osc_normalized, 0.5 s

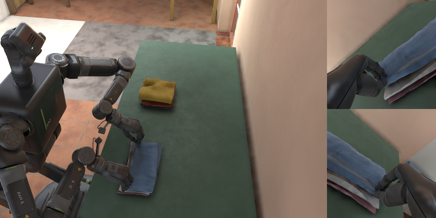R 412 -150 855, 22 0 -98, 98 0 22, 0, tips 16 38 125, 22 52 126, 8 52 126, -13 47 122, -28 49 110. L 411 75 856, 22 0 -97, -97 0 -22, 0, tips 18 -46 121, 23 -60 126, 7 -54 125, -12 -50 121, -28 -52 109. Base. Camera 624 -778 1878, -8 73 -68, 99 12 2

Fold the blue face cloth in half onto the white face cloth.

[-0.032, 0.006, -0.030, -0.010, 0.026, -0.001, 1.00, 0.000, 0.000, 0.000, 0.000, 0.000, 0.000, 0.000, 0.000, 0.000, 0.000, 0.000, 0.000, 0.000, 0.000, 0.000, -0.029, 0.012, -0.036, -0.012, 0.034, -0.001, 1.00, 0.000, 0.000, 0.000, 0.000, 0.000, 0.000, 0.000, 0.000, 0.000, 0.000, 0.000, 0.000, 0.000, 0.000, 0.000, 0.000, 0.000, 0.000]
